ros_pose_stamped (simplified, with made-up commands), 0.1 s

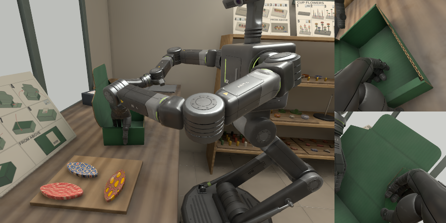R 580 -79 905, 52 27 -81, 72 37 59, 20, tips 15 29 125, 21 64 125, 4 63 125, -12 65 122, -27 67 109. L 543 94 802, 0 14 -99, -5 99 14, 75, tips 15 -8 124, 21 -108 123, 4 -89 124, -13 -94 122, -28 -95 107. Base. Camera 454 761 1167, -10 -93 -35, -99 10 4
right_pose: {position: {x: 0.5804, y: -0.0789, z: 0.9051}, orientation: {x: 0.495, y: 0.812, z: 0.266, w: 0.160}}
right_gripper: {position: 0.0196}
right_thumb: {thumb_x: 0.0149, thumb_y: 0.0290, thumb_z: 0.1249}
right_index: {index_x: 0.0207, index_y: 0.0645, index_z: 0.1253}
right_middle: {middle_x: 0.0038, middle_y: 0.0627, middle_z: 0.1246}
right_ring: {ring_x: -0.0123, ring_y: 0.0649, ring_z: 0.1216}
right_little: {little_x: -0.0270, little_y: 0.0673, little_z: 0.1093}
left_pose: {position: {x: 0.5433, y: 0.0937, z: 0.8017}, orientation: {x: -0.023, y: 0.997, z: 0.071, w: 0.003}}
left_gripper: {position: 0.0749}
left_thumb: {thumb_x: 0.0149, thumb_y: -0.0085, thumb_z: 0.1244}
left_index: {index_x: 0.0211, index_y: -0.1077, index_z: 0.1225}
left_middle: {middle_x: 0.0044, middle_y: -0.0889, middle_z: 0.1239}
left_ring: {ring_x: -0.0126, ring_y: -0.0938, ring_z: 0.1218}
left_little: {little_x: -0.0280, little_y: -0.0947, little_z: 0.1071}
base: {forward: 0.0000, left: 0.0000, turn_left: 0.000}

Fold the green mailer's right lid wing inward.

right_pose: {position: {x: 0.5868, y: -0.0742, z: 0.9051}, orientation: {x: 0.512, y: 0.801, z: 0.262, w: 0.166}}
right_gripper: {position: 0.0210}
right_thumb: {thumb_x: 0.0150, thumb_y: 0.0286, thumb_z: 0.1247}
right_index: {index_x: 0.0208, index_y: 0.0647, index_z: 0.1253}
right_middle: {middle_x: 0.0047, middle_y: 0.0658, middle_z: 0.1256}
right_ring: {ring_x: -0.0123, ring_y: 0.0651, ring_z: 0.1216}
right_little: {little_x: -0.0271, little_y: 0.0670, little_z: 0.1093}
left_pose: {position: {x: 0.5416, y: 0.0971, z: 0.7918}, orientation: {x: -0.023, y: 0.996, z: 0.087, w: -0.003}}
left_gripper: {position: 0.0601}
left_thumb: {thumb_x: 0.0148, thumb_y: -0.0114, thumb_z: 0.1243}
left_index: {index_x: 0.0210, index_y: -0.1064, index_z: 0.1230}
left_middle: {middle_x: 0.0044, middle_y: -0.0857, middle_z: 0.1250}
left_ring: {ring_x: -0.0127, ring_y: -0.0939, ring_z: 0.1219}
left_little: {little_x: -0.0280, little_y: -0.0948, little_z: 0.1070}
base: {forward: 0.0000, left: 0.0001, turn_left: 0.000}
